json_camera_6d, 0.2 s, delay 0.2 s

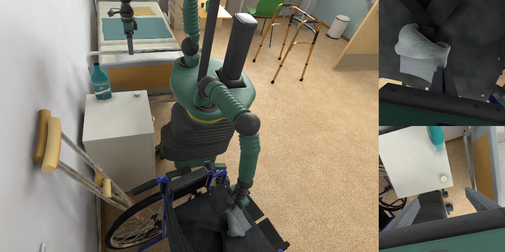R -328 -441 1220, -10 67 73, -24 -73 64, 110. L 237 440 1186, -7 71 70, -49 -64 60, 3. Base. Camera 1708, 10 -68 -73
{"right": {"position": [-0.328, -0.441, 1.220], "rotation": [-0.967, 0.112, -0.230, -0.237, -0.730, 0.641], "gripper": 0.110}, "left": {"position": [0.237, 0.440, 1.186], "rotation": [-0.868, 0.301, -0.395, -0.491, -0.635, 0.596], "gripper": 0.003}, "base": [0.000, 0.000, 0.000]}

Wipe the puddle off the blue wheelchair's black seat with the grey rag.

{"right": {"position": [-0.328, -0.441, 1.220], "rotation": [-0.967, 0.112, -0.230, -0.237, -0.729, 0.642], "gripper": 0.110}, "left": {"position": [0.224, 0.443, 1.217], "rotation": [-0.868, 0.302, -0.394, -0.487, -0.668, 0.562], "gripper": 0.005}, "base": [0.000, 0.000, 0.000]}
